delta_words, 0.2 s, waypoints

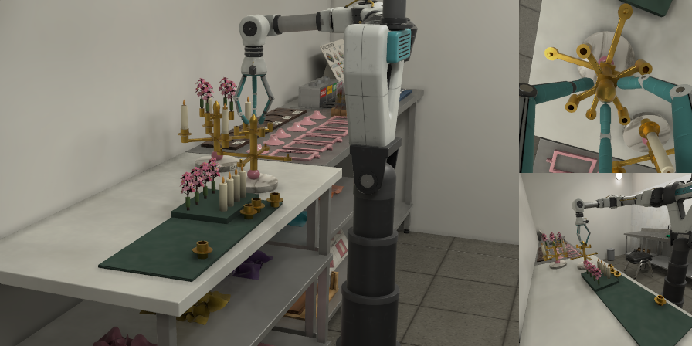R -17 506 2516, 0 100 0, -85 0 53, 36, tips 0 -25 200, 21 12 199, -21 12 199. Base. Camera 728, 0 26 97, 100 0 0

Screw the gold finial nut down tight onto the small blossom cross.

R left 1 cw 3 close 8t500505500i496498500m504498500 B500500500
